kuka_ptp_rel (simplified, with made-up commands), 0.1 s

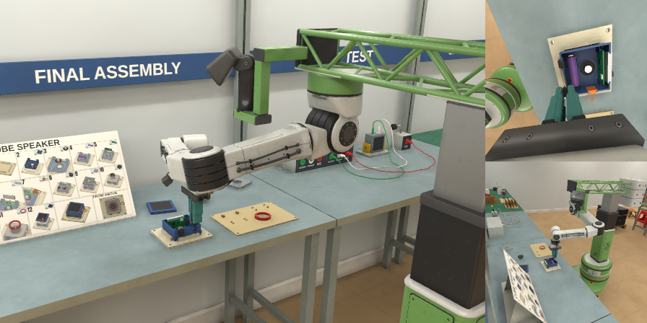R joints -93 83 101 112 -79 -83 71, 645 228 72, 0 0 -100, 100 -3 0, 10. Torso joints 376. Base. Camera -604 937 732, 78 -55 -31, -57 -82 3

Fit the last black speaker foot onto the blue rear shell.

PTP_REL {A1 -0.14, A2 -0.33, A3 0.18, A4 -0.24, A5 0.22, A6 0.28, A7 0.07}
GRIP(7.0)
